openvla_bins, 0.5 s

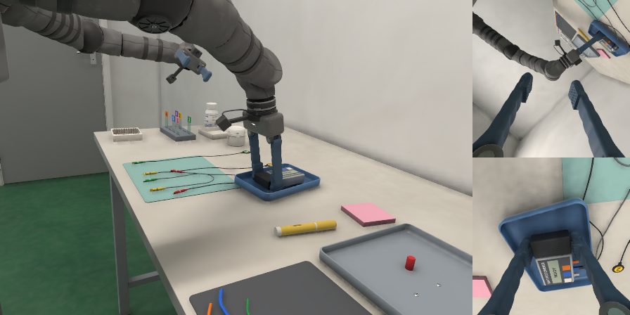R 73 48 814, 11 92 39, -51 -28 81, 58. L -118 -265 1027, 26 42 -87, 76 46 45, 60. Camera 320, 5 -95 -31

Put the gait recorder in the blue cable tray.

128 130 129 128 128 128 101 128 128 128 128 128 128 124
